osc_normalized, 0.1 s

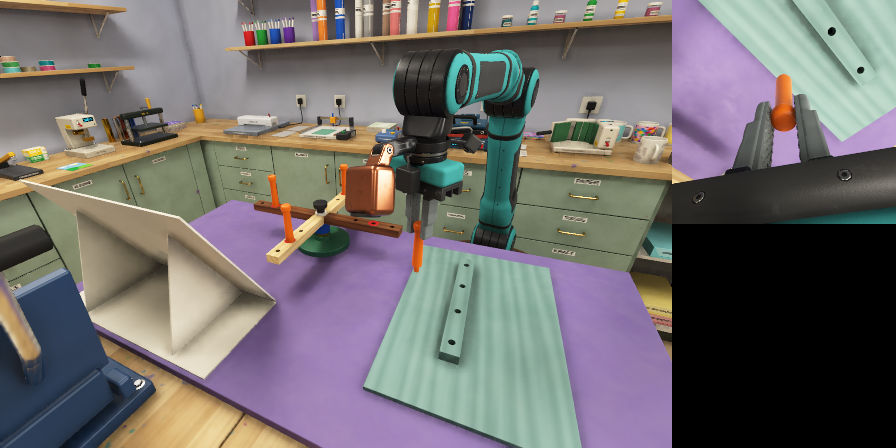R 817 -40 173, 0 1 -100, 37 93 1, 19. Camera 1284 119 440, -72 -51 -47, -56 83 -5

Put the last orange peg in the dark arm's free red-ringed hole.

[-0.091, -0.114, 0.021, 0.001, -0.002, -0.046, 0.83]
